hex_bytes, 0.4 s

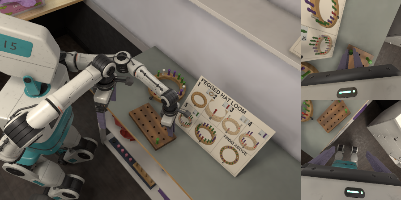R -105 862 599, 0 100 0, -19 0 -98, 128. L 191 1121 670, 16 98 -7, -38 0 -93, 17. Base. Camera 1178, 6 79 61, 100 -8 0

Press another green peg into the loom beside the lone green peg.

80080080080080080000081380079D800800800FF3800800800
